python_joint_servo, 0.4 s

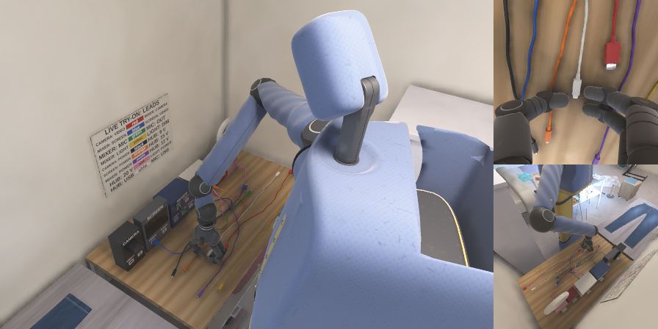R joints 68 61 -116 117 -50 -29 -36, 467 -365 7, 1 2 -100, -99 12 -1, 21, tips 0 -22 158, 15 22 159, -15 22 159. Torso joints 914. Base. Camera 96 514 1234, 19 -76 -61, -96 -28 4
arm.servo_j([1.180, 1.062, -2.029, 2.035, -0.868, -0.503, -0.628])
arm.gripper.move(0.021)
arm.move_thumb(0.000, -0.022, 0.158)
arm.move_index(0.015, 0.022, 0.159)
arm.move_middle(-0.015, 0.022, 0.159)
torso.move(0.914)
base.move(0.000, 0.000, 0.000)

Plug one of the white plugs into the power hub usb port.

arm.servo_j([1.168, 1.067, -2.029, 2.022, -0.849, -0.502, -0.650])
arm.gripper.move(0.022)
arm.move_thumb(0.000, -0.023, 0.159)
arm.move_index(0.015, 0.022, 0.161)
arm.move_middle(-0.015, 0.022, 0.161)
